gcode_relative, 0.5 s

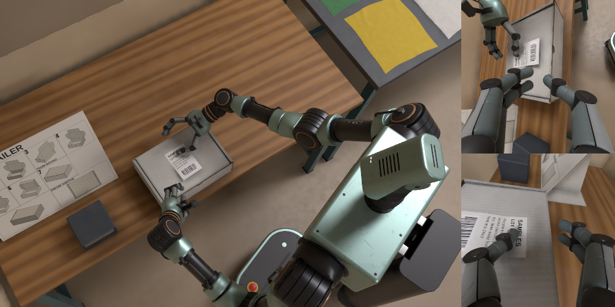R 648 3 906, 34 79 -51, 94 -28 20, 60, tips 0 -38 146, 12 38 147, -12 39 146. L 493 150 981, 32 -63 -70, -78 24 -57, 14, tips 0 16 145, 12 -15 147, -12 -14 147. Base. Camera 160 475 2476, 18 -33 -93, -79 -61 6

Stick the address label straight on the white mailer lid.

T1 G91 G1 X-13.5 Y2.3 Z1.1 A0.3 B-0.5 C0.0 S59.0
T1 M100 (thumb) 0.0 -2.5 -0.6
T2 G91 G1 X0.0 Y0.0 Z0.0 A0.0 B0.0 C0.0 S14.0
